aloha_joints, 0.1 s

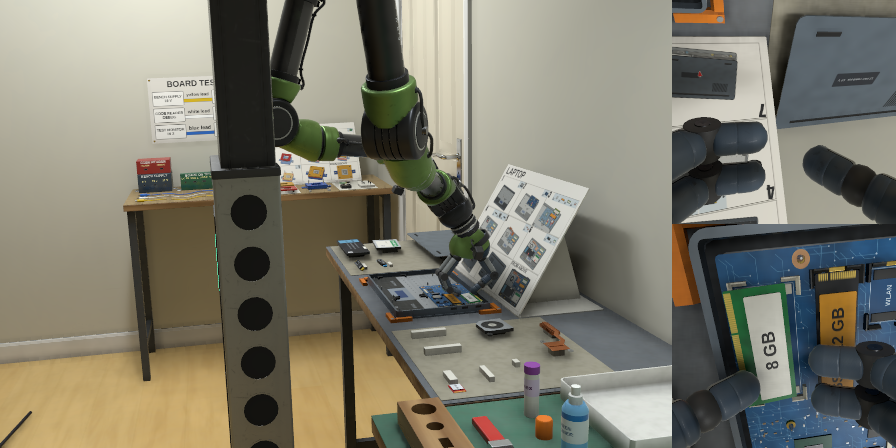R joints -56 12 55 -36 -53 -105, 361 127 818, -10 0 -99, -99 0 10, 25, tips 0 -21 129, 12 21 131, -12 21 130. L joints 11 -26 108 -63 -56 -65, 389 389 970, 50 27 -82, -7 96 27, 18, tips 0 19 129, 12 -17 131, -12 -17 130. Torso joints 830. Base. Camera -182 -1409 1327, 16 97 -20, 98 -17 -4
[0.196, -0.450, 1.887, -1.093, -0.986, -1.128, 0.14, 0.000, 0.019, 0.129, 0.012, -0.017, 0.131, -0.012, -0.017, 0.130, -0.981, 0.211, 0.968, -0.629, -0.921, -1.834, 0.20, 0.000, -0.021, 0.129, 0.012, 0.021, 0.131, -0.012, 0.021, 0.130, 0.830, 0.000, 0.000, 0.000]

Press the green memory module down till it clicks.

[0.197, -0.450, 1.887, -1.092, -0.986, -1.129, 0.14, 0.000, 0.019, 0.130, 0.012, -0.018, 0.131, -0.012, -0.017, 0.130, -0.987, 0.208, 0.965, -0.631, -0.919, -1.825, 0.21, 0.000, -0.023, 0.130, 0.012, 0.021, 0.131, -0.012, 0.022, 0.131, 0.830, 0.000, 0.000, 0.000]
